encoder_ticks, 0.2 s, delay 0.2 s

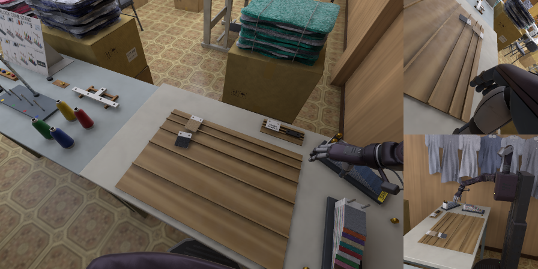R joints 62 71 -82 91 113 -47 -64, 465 -291 917, 7 -2 -100, 39 92 1, 77, tips 13 -6 104, 17 85 105, 3 84 105, -11 85 102, -24 84 88. Torso joints 725. Base. Head 15 54. Camera 121 16 1437, 56 16 -81, 26 -96 0
2754,2852,1120,3089,3329,1517,1321,77,13,-6,104,17,85,105,3,84,105,-11,85,102,-24,84,88,725,0,0,2048,2221,2666

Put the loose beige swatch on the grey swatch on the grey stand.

2754,2851,1119,3088,3328,1516,1322,77,13,-6,104,17,84,105,3,84,105,-11,84,102,-24,84,88,725,0,0,2086,2221,2666
